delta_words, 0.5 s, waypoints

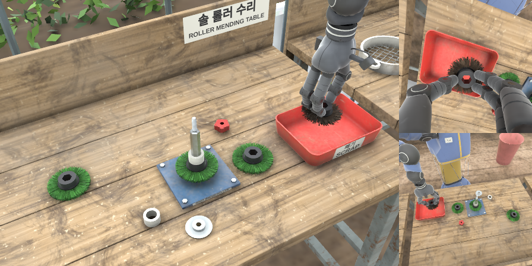R 273 622 795, -2 100 2, -75 0 -66, 31, tips 0 -27 176, 15 28 178, -15 25 178. Base. Camera 746, -3 67 74, 100 4 0

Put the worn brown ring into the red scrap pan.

R right 3 down 9 away 2 tipnear 1 tipright 1 close 14t500513495i500488497m500491497
